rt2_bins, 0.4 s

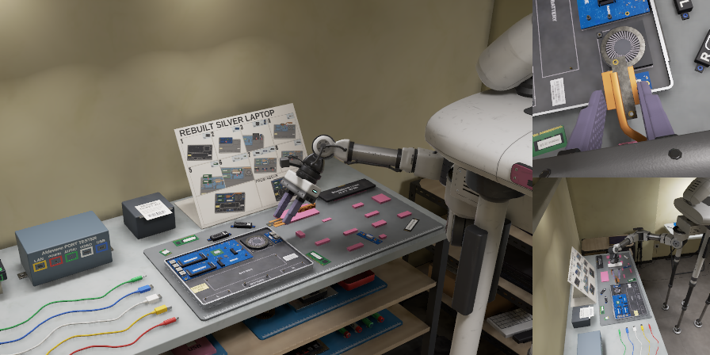R 785 85 82, 3 61 -79, 100 -6 0, 33. Base. Camera -441 1024 962, 73 -52 -44, -59 -81 0

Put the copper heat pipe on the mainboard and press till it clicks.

0 141 197 129 128 128 128 255 128 128 128
